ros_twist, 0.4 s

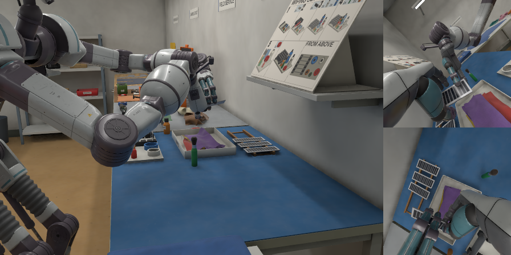R 647 319 178, -9 90 -43, 26 -39 -88, 0, tips 21 46 153, 29 64 155, 5 66 153. L 683 360 188, 28 -39 -88, -20 87 -45, 64, tips 22 -16 153, 30 -100 154, 6 -100 155. Base. Camera 847 -1097 455, -16 96 -25, 99 16 -2

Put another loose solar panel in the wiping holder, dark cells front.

right_twist: {linear: {x: -0.021, y: -0.006, z: 0.004}, angular: {x: -0.06, y: -0.10, z: 0.11}}
right_gripper: {position: 0.000}
right_thumb: {thumb_x: 0.000, thumb_y: 0.000, thumb_z: 0.000}
right_index: {index_x: 0.000, index_y: 0.000, index_z: 0.000}
right_middle: {middle_x: 0.000, middle_y: 0.000, middle_z: 0.000}
left_twist: {linear: {x: 0.007, y: 0.031, z: 0.048}, angular: {x: 0.03, y: 0.03, z: 0.00}}
left_gripper: {position: 0.064}
left_thumb: {thumb_x: 0.000, thumb_y: 0.000, thumb_z: 0.000}
left_index: {index_x: 0.000, index_y: 0.000, index_z: 0.000}
left_middle: {middle_x: 0.000, middle_y: 0.000, middle_z: 0.000}
cmd_vel: {linear: {x: 0.000, y: 0.000}, angular: {z: 0.000}}
